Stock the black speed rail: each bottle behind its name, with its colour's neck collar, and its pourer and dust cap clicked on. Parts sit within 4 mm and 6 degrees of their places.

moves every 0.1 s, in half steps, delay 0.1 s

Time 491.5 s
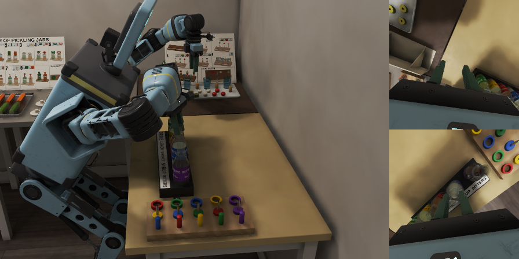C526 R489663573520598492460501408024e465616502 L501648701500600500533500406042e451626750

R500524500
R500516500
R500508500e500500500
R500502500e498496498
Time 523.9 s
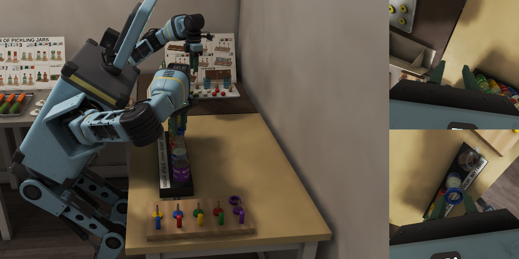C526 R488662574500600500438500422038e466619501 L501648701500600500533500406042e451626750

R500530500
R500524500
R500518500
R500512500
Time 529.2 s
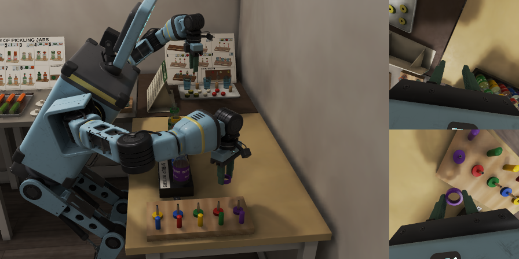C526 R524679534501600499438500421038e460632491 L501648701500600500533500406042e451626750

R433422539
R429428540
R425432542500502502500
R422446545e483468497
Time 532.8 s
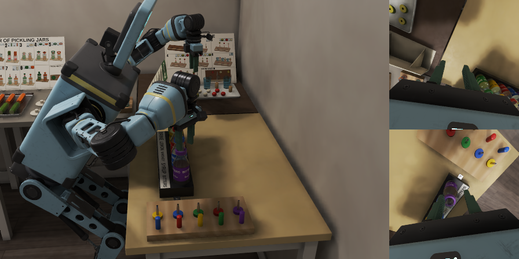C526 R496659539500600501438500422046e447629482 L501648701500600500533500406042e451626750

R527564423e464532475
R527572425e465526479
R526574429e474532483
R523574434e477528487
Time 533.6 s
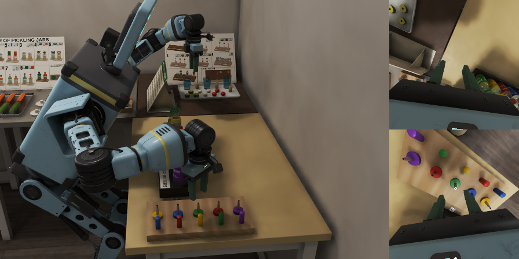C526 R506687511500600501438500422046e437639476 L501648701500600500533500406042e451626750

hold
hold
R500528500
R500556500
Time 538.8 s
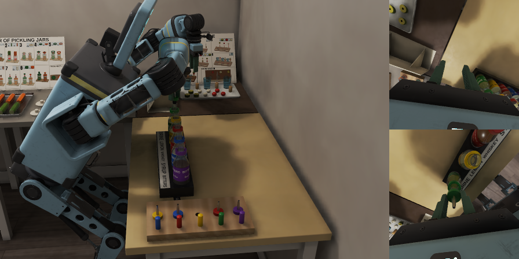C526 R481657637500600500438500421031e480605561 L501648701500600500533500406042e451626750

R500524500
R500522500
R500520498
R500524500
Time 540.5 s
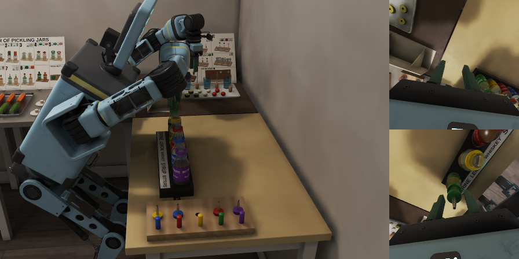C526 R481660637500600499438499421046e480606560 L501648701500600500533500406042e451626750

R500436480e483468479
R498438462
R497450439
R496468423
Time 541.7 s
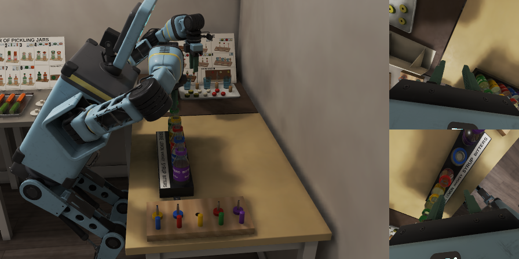C526 R478650587500600500438500421046e468610509 L501648701500600500533500406042e451626750

R495540397e447548411
R493542399e438546417
R492542402e435552424
R494544401e430558429
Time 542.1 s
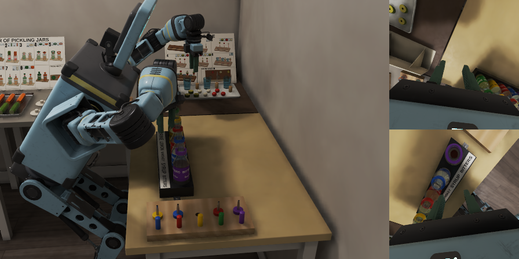C526 R477659564500600500438500422046e454621490 L501648701500600500533500406042e451626750

R495546399e421558435
R494546401e415552444
R494546401
R494546401
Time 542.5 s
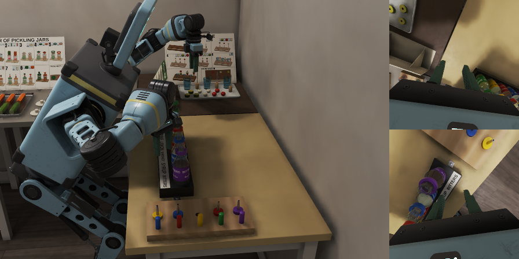C526 R475669542500600500438500422046e435634476 L501648701500600500533500406042e451626750

R494548403
R494548403
R495544407
R494540413
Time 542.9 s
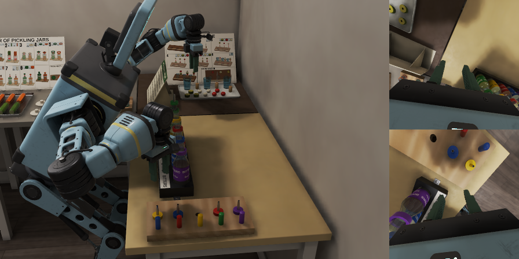C526 R474679521500600500438500422046e416644471 L501648701500600500533500406042e451626750

R495534429
R497528446
R500516469
R500504490
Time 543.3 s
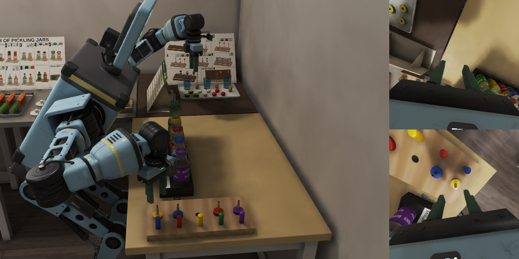C526 R473686507500600500438500422046e406646471 L501648701500600500533500406042e451626750

hold
hold
hold
R500518502
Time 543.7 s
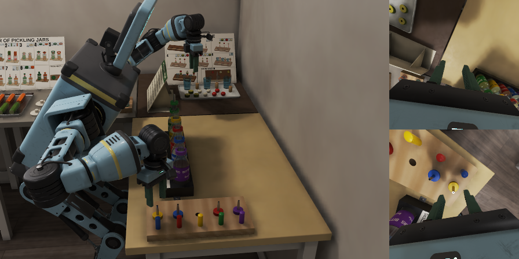C526 R473686506500600500438500422046e406646471 L501648701500600500533500406042e451626750

R500536502
R502550500
R502554500
R500546502
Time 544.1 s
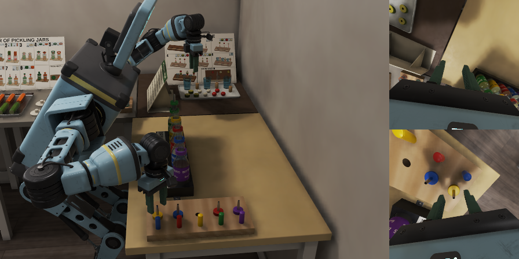C526 R473696506500600500438500422046e406647471 L501648701500600500533500406042e451626750

R500534502
R500520500
R500510500
R500504500
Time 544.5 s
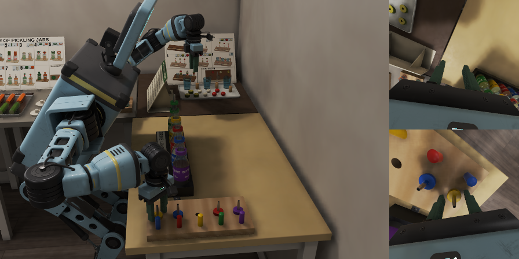C526 R473702507500600500438500422046e405647471 L501648701500600500533500406042e451626750

R500502500
R500500500500500500460
R500500500500500500460
R500500500500500500460
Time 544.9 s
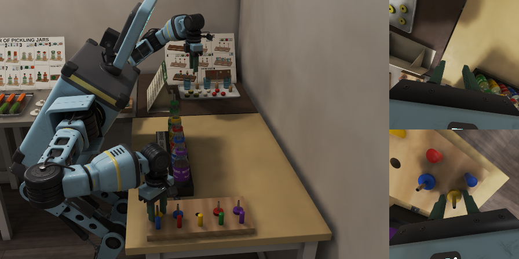C526 R473702507500600500438500422032e405647471 L501648701500600500533500406042e451626750

hold
R500496500
R500474502
R501450506
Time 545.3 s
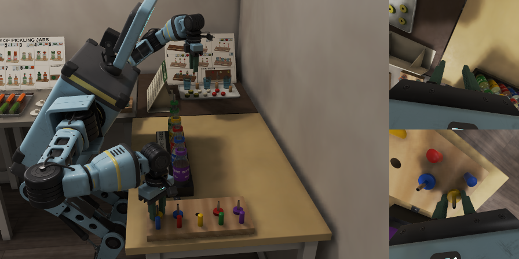C526 R473699507500600500438500422031e405647471 L501648701500600500533500406042e451626750

R503438524
R505434544
R507434564
R508434576
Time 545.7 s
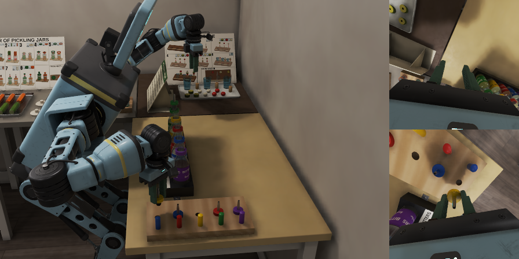C526 R474685516500600500438500422031e413645471 L501648701500600500533500406042e451626750

R508438586e582464511 Le498500500
R509442592
R510446594
R508452596
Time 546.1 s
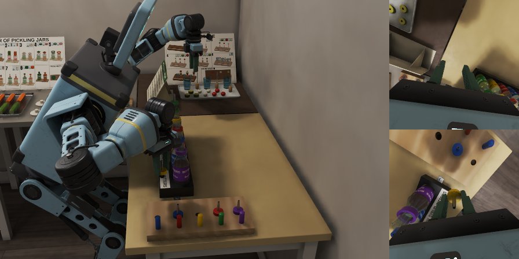C526 R476672535500600499438500422031e433636475 L501648701500600500533500406042e451626750

R510454598e590444547
R511456600
R509460602
R509462602
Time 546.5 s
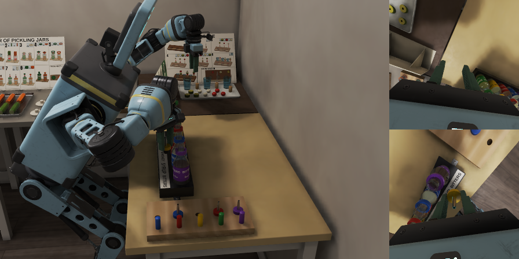C526 R478662557500600499438500422031e452624487 L501648701500600500533500406042e451626750

R509466602e572448579
R510470604e563446587
R510472604e558454590
R512476606e555464595
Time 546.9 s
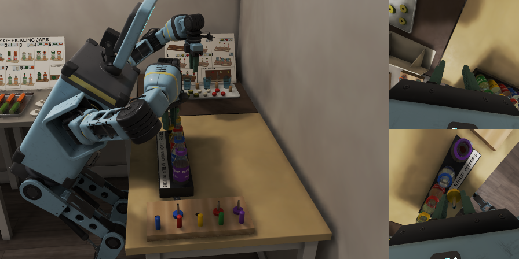C526 R480655580500600499438499422031e467613506 L501648701500600500533500406042e451626749

R512480606e547468598
R510486606e537468598
R509492600
R509498590
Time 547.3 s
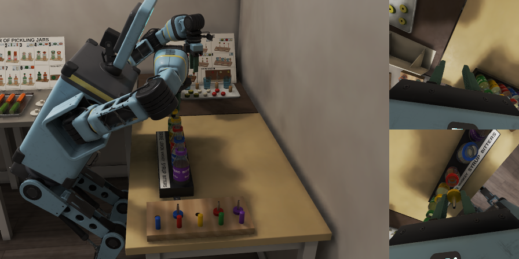C526 R482652604500600499438499422031e476606528 L501647701500600500533500406042e451626749

R507506574
R506512556
R502510530500500500500
hold
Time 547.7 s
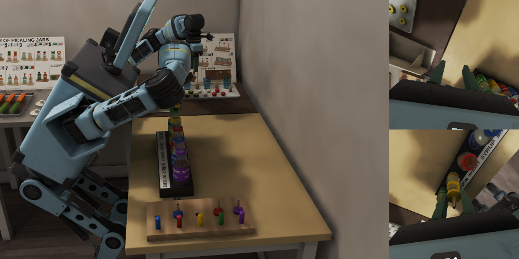C526 R484654616500600499438499422031e480606540 L501648701500600500533500406042e451626750

hold
hold
R502504500
R502510498
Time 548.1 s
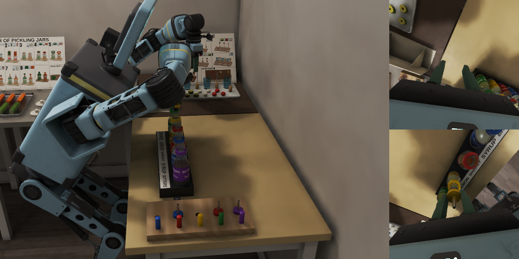C526 R484654616500600499438500422031e480607540 L501648701500600500533500406042e451626750

R500518498
R500522500
R500522500e502504498
R500524500e502504498
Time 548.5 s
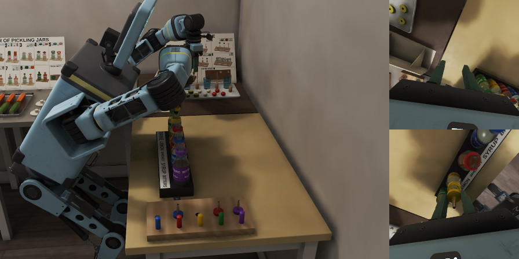C526 R484658616500600499438499422031e481608539 L501648701500600500533500406042e451626750

R500522500
R500520500
R500520500
hold
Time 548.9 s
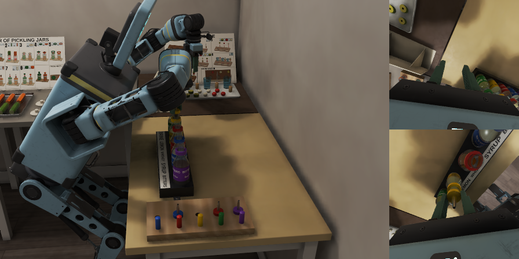C526 R484660616500600500438500422031e481609539 L500647701500600500533500406042e451626750

R502510500
R502502500
R500500500
hold
hold
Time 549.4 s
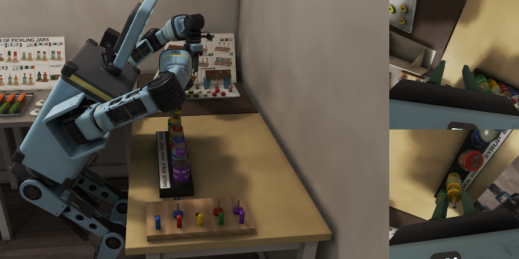C526 R484660616500600500438500422031e481609539 L501648701500600500533500406042e451626750

hold
R500500500500500500515
hold
hold
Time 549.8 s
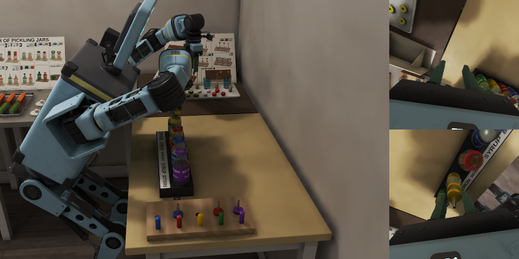C526 R484660616500600500438500422046e481609539 L501648701500600500533500406042e451626750

hold
R502496500
R502482498
R503470493
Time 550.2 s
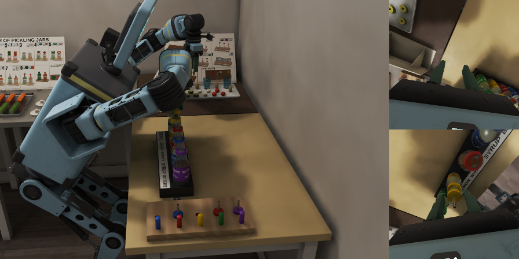C526 R484659616500600499438500422046e481608539 L501648701500600500533500406042e451626750

R511470473
R518478451
R526488429e484506436
R531498416e480512424
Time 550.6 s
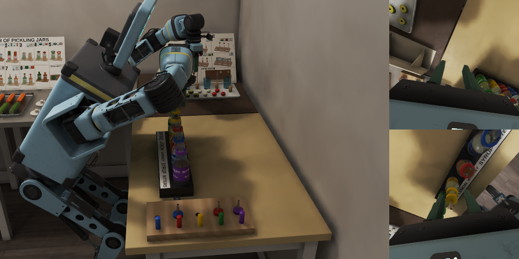C526 R488654606500600500438500422046e478608530 L501648701500600500533500406042e451626750

R536506407e477522419
R536514400e474530417
R538520398e471534420
R538524400e470538427
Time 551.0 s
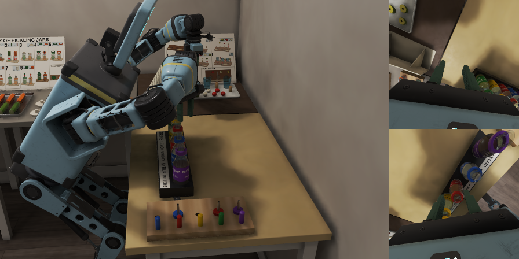C526 R496656584500600500438500422046e472614512 L501648701500600500533500406042e451626750

R536528400e467538431
R537532402e464534438
R535534403e464534444
R535536405e465536450
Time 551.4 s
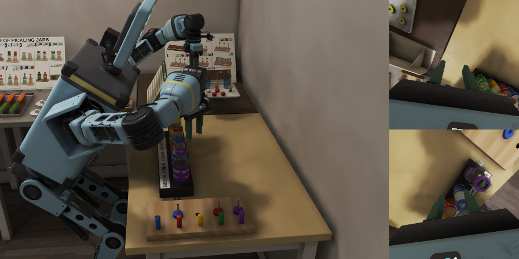C526 R504663562500600500438500422046e465623498 L501648701500600500533500406042e451626750

R535540405e464534454
R535542405e465530460
R535542405500500500500
R536544407
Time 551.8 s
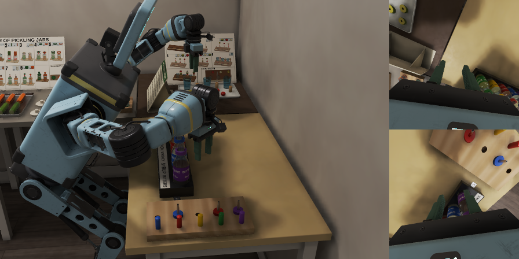C526 R511672541500600500438500422046e457630489 L501647701500600500533500406042e451626750

R534544409
R533542413
R530540418
R528536427
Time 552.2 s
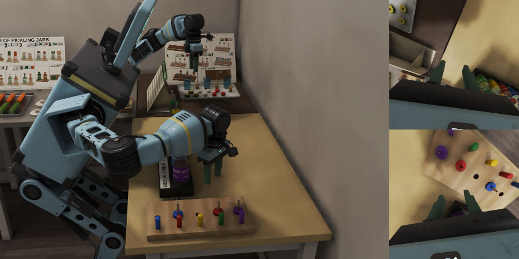C526 R518682522499600500438500422046e452636484 L501648701500600500533500406042e451626750

R523530442
R515524456e493502497
R509512476
hold
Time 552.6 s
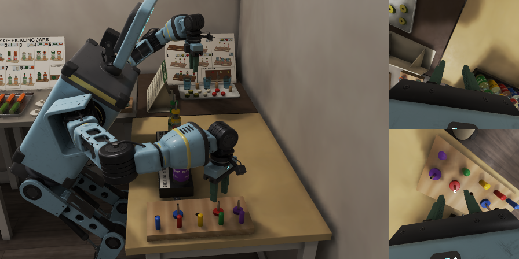C526 R522687512499600500438500422046e451637484 L501648701500600500533500406042e451626750

R500500500
hold
R500502500
R500516500
R498534500
